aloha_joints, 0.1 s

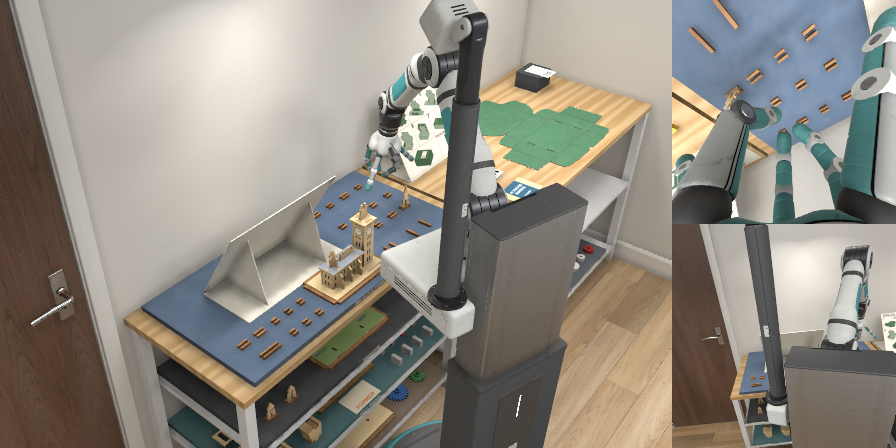R joints 14 35 99 8 39 -37, 636 -122 210, 15 5 -99, 94 30 15, 19, tips 0 -18 146, 110 -35 132, 10 15 147, -10 14 147, -113 -36 129. Torso joints 794. Base. Camera -1023 1081 1461, 69 -43 -58, -54 -84 -1
[0.246, 0.609, 1.720, 0.132, 0.685, -0.649, 0.12, 0.000, -0.018, 0.146, 0.110, -0.035, 0.132, 0.010, 0.015, 0.147, -0.010, 0.014, 0.147, -0.113, -0.036, 0.129, 0.794, 0.000, 0.000, 0.000]

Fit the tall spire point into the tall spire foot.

[0.308, 0.714, 1.602, 0.085, 0.746, -0.674, 0.12, 0.000, -0.018, 0.146, 0.113, -0.037, 0.129, 0.010, 0.015, 0.147, -0.011, 0.015, 0.147, -0.113, -0.036, 0.129, 0.794, 0.000, 0.000, 0.000]
